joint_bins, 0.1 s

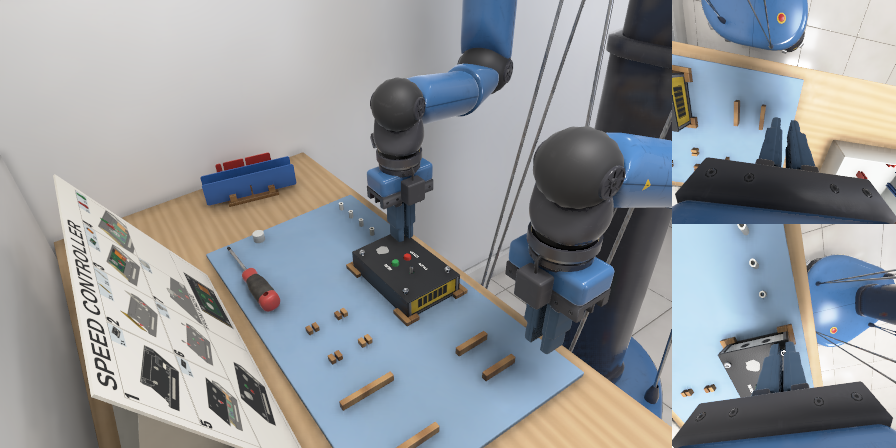R joints -22 -7 113 0 -106 -64, 364 -99 57, 0 0 -100, -100 6 0, 8. L joints -1 -5 118 0 -113 0, 391 213 95, 0 0 -100, 1 100 0, 12. Torso joints 730. Camera 774 460 566, -37 -73 -57, -85 52 -10

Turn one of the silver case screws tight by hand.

128 128 128 128 128 170 14 128 128 128 128 128 128 32 128
